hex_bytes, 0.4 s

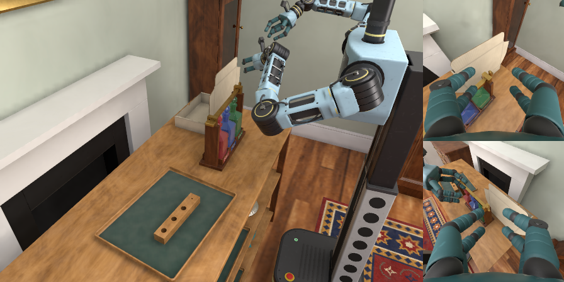R 292 461 1531, -73 58 -35, -43 1 90, 29, tips 19 -23 131, 19 23 131, -19 23 131, -19 -23 131. L 194 543 1338, -27 55 79, 94 -2 33, 60, tips 19 38 131, 19 -38 131, -19 -37 131, -19 38 131. Base. Camera 937, 1 58 82, 100 -2 0

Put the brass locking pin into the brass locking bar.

done
